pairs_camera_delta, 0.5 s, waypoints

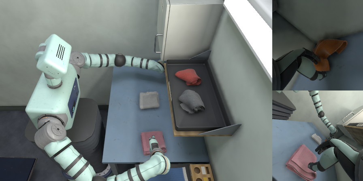R 84 300 976, 1 41 91, -5 -91 41, 40, tips 13 13 104, 18 65 105, 3 66 105. L 248 -134 1410, 11 53 84, -56 73 -39, 36, tips 13 -15 104, 18 -63 105, 3 -63 105. Base. Camera 1072, -2 -63 -77

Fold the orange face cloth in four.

R: position x=+0 y=+1 z=+0 grip=+1 thumb thumb_x=+0 thumb_y=+0 thumb_z=+0 index index_x=+0 index_y=+1 index_z=+0 middle middle_x=+0 middle_y=+0 middle_z=+0 | L: position x=+15 y=+7 z=+33 rotation rx=-1.0 ry=-3.2 rz=-2.9 grip=-1 thumb thumb_x=+0 thumb_y=+0 thumb_z=+0 index index_x=+0 index_y=+0 index_z=+0 middle middle_x=+0 middle_y=+0 middle_z=+0 | base forward=+0 left=+0 turn_left=+0.0
